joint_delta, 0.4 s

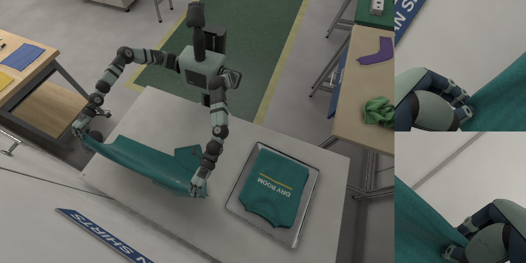R joints 135 27 25 63 9 1 -35, 761 -311 1076, 62 0 -78, 78 -1 62, 0, tips 13 24 104, 18 37 104, 3 37 105, -11 38 102. L joints 134 -2 -34 63 -28 9 17, 756 304 1074, 62 0 -78, -78 0 -62, 0, tips 14 -36 102, 19 -48 105, 5 -49 105, -10 -43 102. Torso joints 585. Base. Camera 836 429 1859, -38 -26 -89, -44 90 -8

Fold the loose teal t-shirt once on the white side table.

R480496504475476517497499t505535482i496480488m501491494 L485506507476518521504500t504470481i498520490m500511495r500500500
